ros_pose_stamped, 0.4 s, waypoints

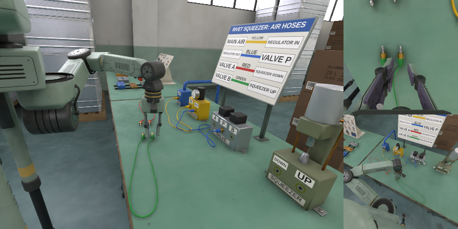R 546 8 39, 0 0 -100, 90 -44 -1, 30. Base. Camera 246 -564 382, 52 76 -38, 83 -55 4
pose: {position: {x: 0.5460, y: 0.0084, z: 0.0391}, orientation: {x: -0.849, y: -0.528, z: 0.001, w: 0.002}}
gripper: {position: 0.0302}
base: {forward: 0.0000, left: 0.0000, turn_left: 0.000}

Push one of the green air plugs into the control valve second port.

pose: {position: {x: 0.5457, y: 0.0084, z: 0.0198}, orientation: {x: -0.849, y: -0.528, z: 0.000, w: 0.002}}
base: {forward: 0.0001, left: 0.0000, turn_left: 0.000}
